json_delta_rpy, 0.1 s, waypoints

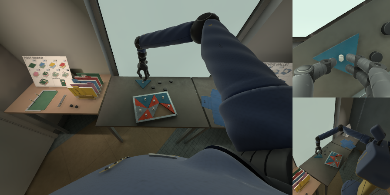R 912 -60 75, -1 0 -100, -64 -77 1, 22, tips 0 -23 177, 15 21 178, -15 22 178. Base. Camera 134 -11 766, 60 -6 -80, -11 -99 0

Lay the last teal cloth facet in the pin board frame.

{"arm": {"position": {"x": 2.8, "y": -0.8, "z": -5.8}, "rotation": {"roll": -0.1, "pitch": -0.7, "yaw": 0.0}, "thumb": {"thumb_x": 0.0, "thumb_y": 0.1, "thumb_z": 0.0}, "index": {"index_x": 0.0, "index_y": -0.8, "index_z": -0.8}, "middle": {"middle_x": 0.0, "middle_y": 0.5, "middle_z": 0.1}}}
